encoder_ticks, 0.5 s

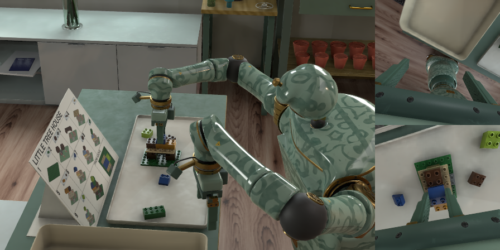R joints 104 78 -83 103 -128 116 3, 484 -445 884, 1 0 -100, -28 -96 0, 30. L joints 143 39 -99 106 162 -118 107, 460 165 1059, 0 0 -100, 0 -100 0, 110. Torso joints 190. Base. Camera 720 1307 2002, -16 -84 -52, -98 18 1
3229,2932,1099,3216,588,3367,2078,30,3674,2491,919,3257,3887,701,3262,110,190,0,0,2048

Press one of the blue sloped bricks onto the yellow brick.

3236,2933,1101,3218,586,3383,2071,0,3676,2491,919,3256,3890,700,3263,110,190,0,0,2048
